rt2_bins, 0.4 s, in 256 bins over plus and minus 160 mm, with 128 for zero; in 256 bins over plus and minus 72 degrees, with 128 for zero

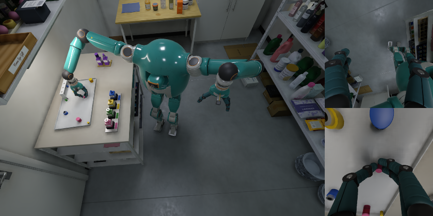R 308 -613 872, 5 3 -100, -65 76 -1, 4, tips 0 -12 145, 12 6 145, -12 13 147. L 308 388 1193, 0 -1 -100, 0 -100 1, 126, tips 0 75 145, 12 -74 147, -12 -74 147. Base. Camera 793 305 1874, -48 -21 -85, -32 95 -5

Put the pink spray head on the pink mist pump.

0 128 128 128 128 128 128 250 128 126 129 128 128 128 128 132 130 128 128 128 128 128 128 0 128 128 128 128 128 128 128 128 128 128 128 128
